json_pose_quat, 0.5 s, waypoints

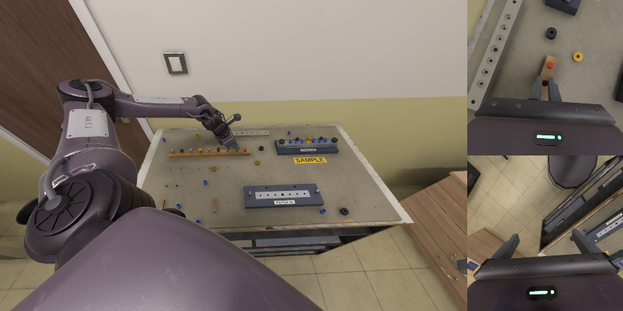R 372 -320 300, 0 0 -100, 0 100 0, 110. L 550 342 69, 40 -30 -87, -60 -80 1, 11. Base. Head 36 50. Camera 118 46 624, 52 38 -77, 59 -81 0
{"right": {"position": [0.372, -0.320, 0.300], "rotation": [0.001, 0.000, -1.000, 0.000], "gripper": 0.110}, "left": {"position": [0.550, 0.342, 0.069], "rotation": [0.084, 0.917, -0.304, 0.244], "gripper": 0.011}, "base": [0.000, 0.000, 0.000], "head": [0.628, 0.868]}

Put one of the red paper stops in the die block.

{"right": {"position": [0.371, -0.321, 0.300], "rotation": [0.000, 0.000, -1.000, 0.000]}, "left": {"position": [0.506, 0.242, 0.097], "rotation": [0.084, 0.917, -0.304, 0.243], "gripper": 0.000}}
